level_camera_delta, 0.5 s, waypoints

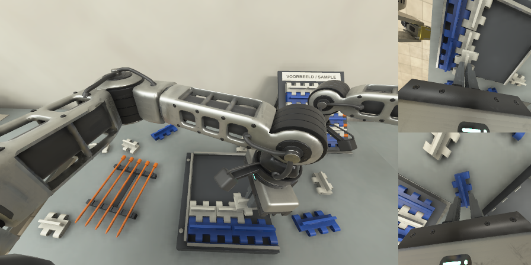R 278 387 286, 0 100 0, -68 0 -73, 21. L 118 346 134, -2 100 -1, -4 0 100, 5. Base. Head 10 45. Camera 450, 0 71 71, 100 0 0

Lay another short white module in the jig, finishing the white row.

R503510502500501499500 L524511493500508499495 B500500500
